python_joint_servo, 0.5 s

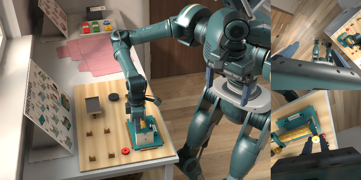R joints 76 40 -89 105 -103 85 -78, 437 -154 129, 1 0 -100, 60 80 0, 24. L joints 138 44 -107 96 -55 104 -129, 405 218 478, 0 0 -100, 0 -100 0, 110. Torso joints 414. Base. Camera 1103 657 1065, -51 -63 -58, -75 66 -4
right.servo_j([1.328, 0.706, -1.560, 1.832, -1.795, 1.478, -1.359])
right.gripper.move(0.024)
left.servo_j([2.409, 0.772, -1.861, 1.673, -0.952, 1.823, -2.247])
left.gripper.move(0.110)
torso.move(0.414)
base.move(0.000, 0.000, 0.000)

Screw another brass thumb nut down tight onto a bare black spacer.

right.servo_j([1.261, 0.701, -1.474, 1.827, -1.828, 1.536, -0.270])
right.gripper.move(0.013)
